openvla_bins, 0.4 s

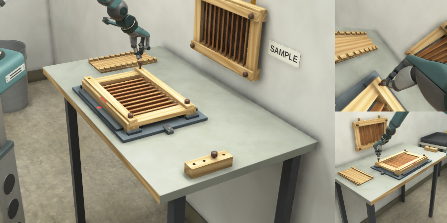R -108 -220 1867, -1 89 46, 73 -31 61, 0, tips 15 39 124, 17 50 125, 7 43 71. Base. Camera 763, 1 -89 -46

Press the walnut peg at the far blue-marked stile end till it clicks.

128 136 132 128 130 129 0 128 128 128 128 128 128 128 128 126 128 128 128
